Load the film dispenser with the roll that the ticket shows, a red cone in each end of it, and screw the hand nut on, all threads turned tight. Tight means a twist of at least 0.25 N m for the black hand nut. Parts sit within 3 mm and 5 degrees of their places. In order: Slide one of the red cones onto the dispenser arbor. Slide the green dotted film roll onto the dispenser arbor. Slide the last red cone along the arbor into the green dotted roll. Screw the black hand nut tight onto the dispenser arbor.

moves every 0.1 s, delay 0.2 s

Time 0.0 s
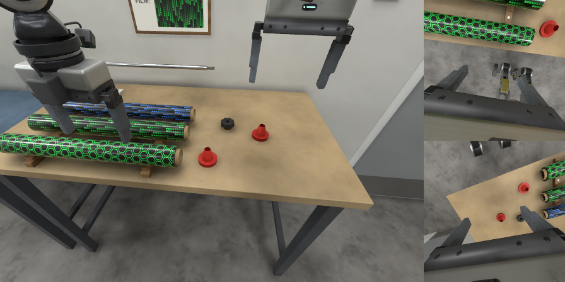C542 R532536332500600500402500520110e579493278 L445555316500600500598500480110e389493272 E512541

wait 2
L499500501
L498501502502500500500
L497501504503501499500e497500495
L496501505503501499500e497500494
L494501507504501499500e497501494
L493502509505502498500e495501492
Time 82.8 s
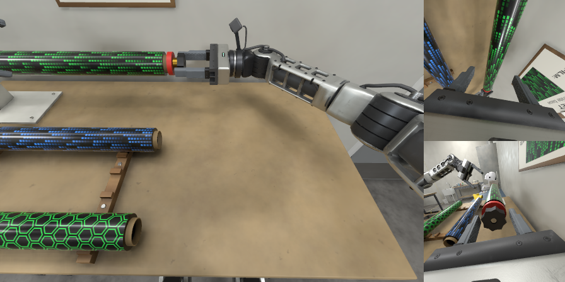C551 R476560362400500500500492600063e570552303 L396542342544561566501426568084e369527236 E500551

hold
hold
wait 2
R500500501479501500500
R500500501458501500500
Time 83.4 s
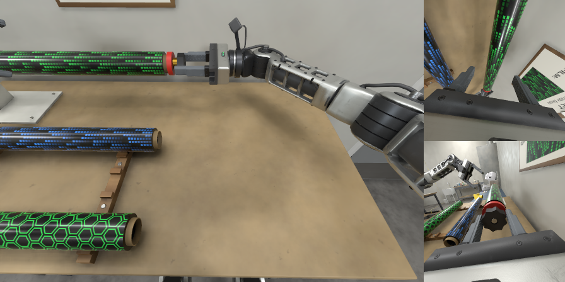C551 R475559362400500500500493600049e570552303 L396542342544561566501426568084e369527236 E500551

R500500501451501500500
R500500501451501500500
R500500501451501500500e503487503
R500500500450501499500
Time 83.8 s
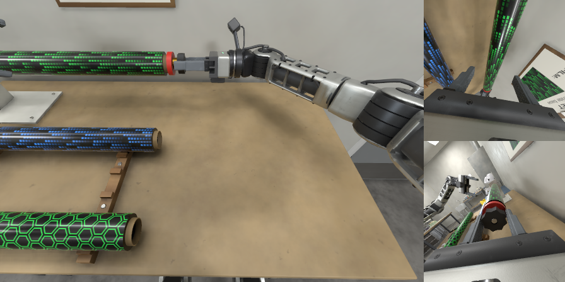C551 R475559362400500500500558582049e571549303 L396542342544561566501426568084e369527236 E500551

R500500500450501499500
R500500500451501499500
R500500500451500499500
R500500500450500499500
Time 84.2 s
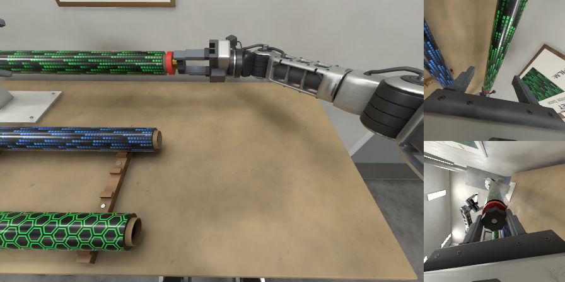C551 R475559362400500500500596528049e571545304 L396542342544561566501426568084e369527236 E500551

R500500500450500498500
R500500500451500498500e499485503
R500500500451499499500
R500500500453499499500
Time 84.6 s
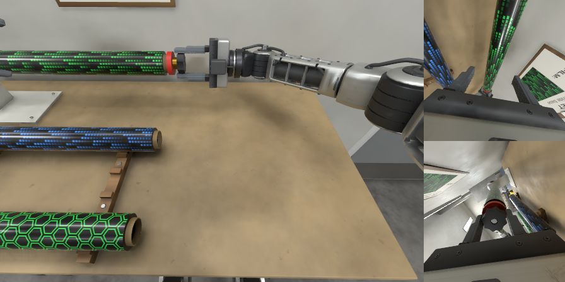C551 R475559362400500500500589455049e571541305 L396542342544561566501426568084e369527236 E500551

R500500500463499499500
R500500500474499499500
R500500500480499499500
R500500500481499499500
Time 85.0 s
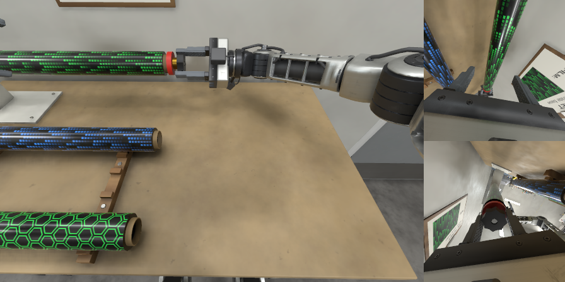C551 R475559362400500501499543410049e571538306 L396542342544561566501426568084e369527236 E500551

R500500500481499499500
R500500500481498499500
R500500500481498499500e494491502
R500500500481499499500
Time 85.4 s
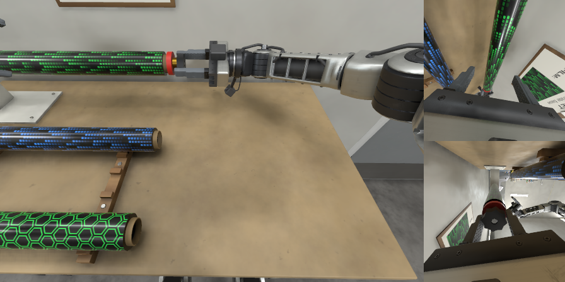C551 R475559362400500500500515401049e570537306 L396542342544561566501426568084e369527236 E500551

R500500500481499500500
R500500500481499500500
R500500500503500500500
hold
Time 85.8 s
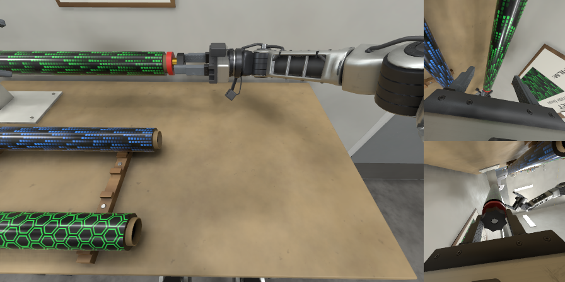C551 R475559362400501500500491400049e569534307 L396542342544561566501426568084e369527236 E500551

hold
hold
hold
R500501500498500500500
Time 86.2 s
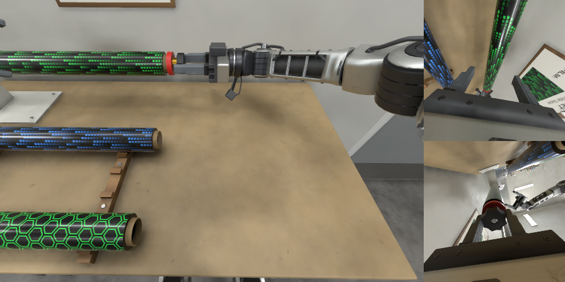C551 R475559362400501500500495400049e570535307 L396542342544561566501426568084e369527236 E500551

R500501500495500500500
R500501500492500500500
R500501500489500500500
R500501500491500500500
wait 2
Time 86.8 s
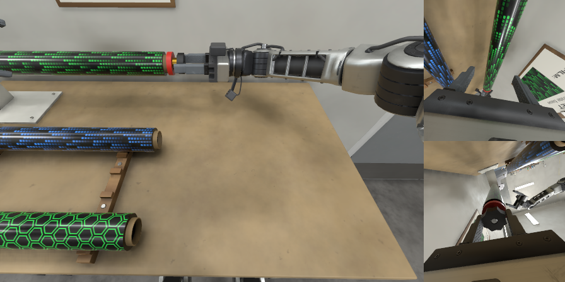C551 R475559362400501500500489401049e569535307 L396542342544561566501426568084e369527236 E500551

hold
hold
R500501500
hold
hold
R500501500497500500527
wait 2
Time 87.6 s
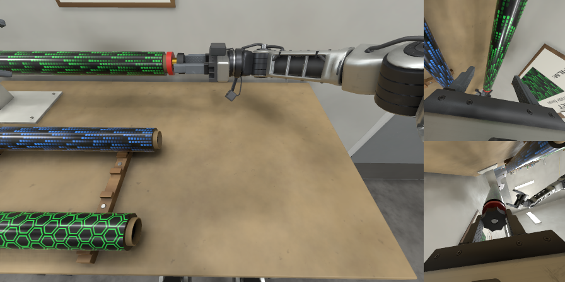C551 R475559362400501500500487401050e569535307 L396542342544561566501426568084e369527236 E500551

hold
R503499500
R509500500
R518500500
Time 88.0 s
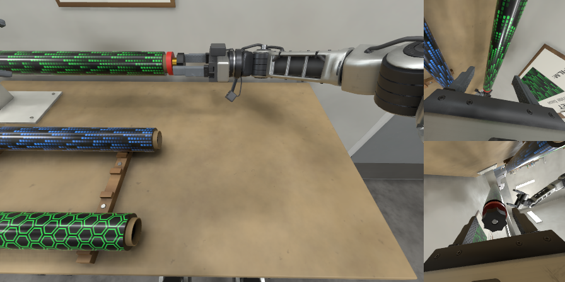C551 R476560362400501500500485401076e570535307 L396542342544561566501426568084e369527236 E500551

R527500499
R534498497
R537495494
R536489489e531487489
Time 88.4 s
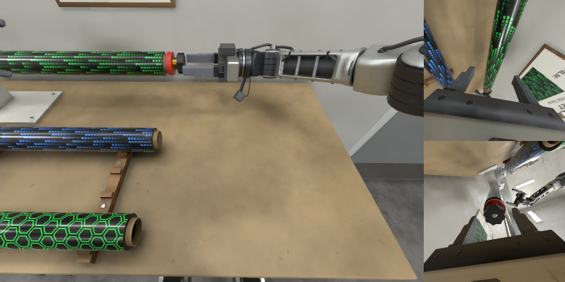C551 R485560362400501500499485401076e578534304 L396542342544561566501426568084e369527236 E500551

R532484485e532482486
R524484485
R515489489
R508495493
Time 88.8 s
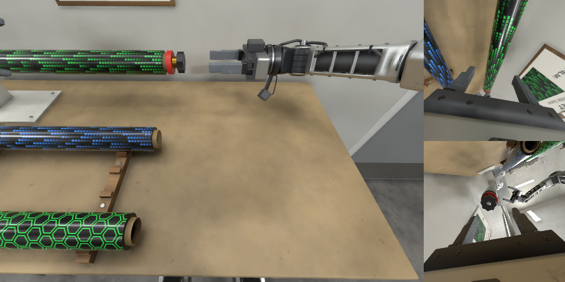C551 R500554357400501501499485401076e591527299 L396542342544561566501426568084e369527236 E500551

hold
hold
hold
hold
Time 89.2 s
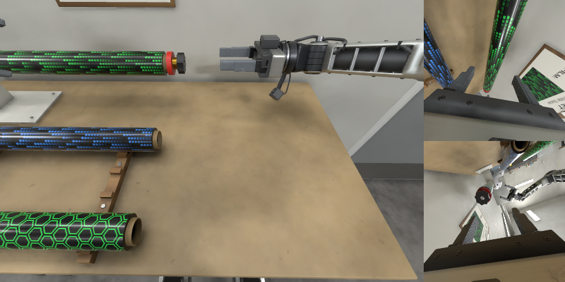C551 R503552354400501500500485401076e594526297 L396542342544561566501426568084e369527236 E500551

hold
hold
hold
hold
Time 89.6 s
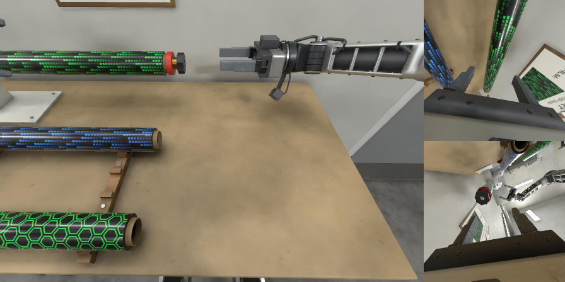C551 R503552354400501500500485401076e594526297 L396542342544561566501426568084e369527236 E500551

hold
hold
hold
hold
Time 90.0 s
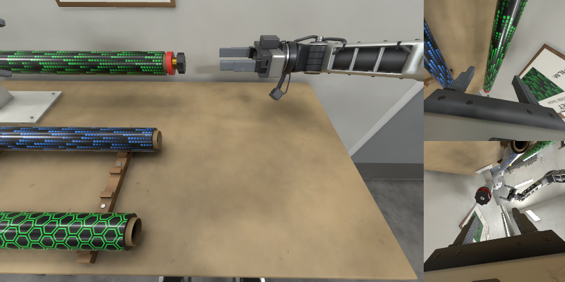C551 R503552354400501500500485401076e594526297 L396542342544561566501426568084e369527236 E500551

done
